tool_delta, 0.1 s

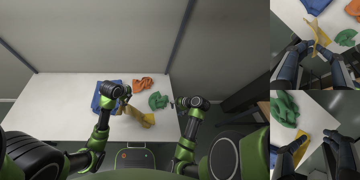R 298 755 307, 0 100 0, 64 0 -76, 44, tips 0 -31 145, 12 30 147, -12 30 147. L -58 639 317, 0 100 0, 71 -1 70, 1, tips 0 8 145, 12 -9 147, -12 -10 147. Base. Head 0 57. Camera 1795, 0 84 54, 100 0 0

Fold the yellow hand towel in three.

R500500500500500500500t500500500i500500500m500500500 L501499494500500500499t500470481i500523487m500524487 B500500500
